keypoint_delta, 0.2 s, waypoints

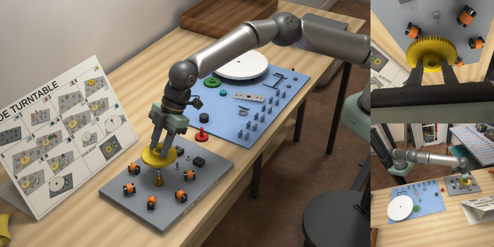R -84 890 1043, -32 91 -28, 66 0 -75, 35. Base. Camera 1003, -1 61 79, 100 1 0

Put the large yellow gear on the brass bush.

R500504466506500492492500507 B500500500
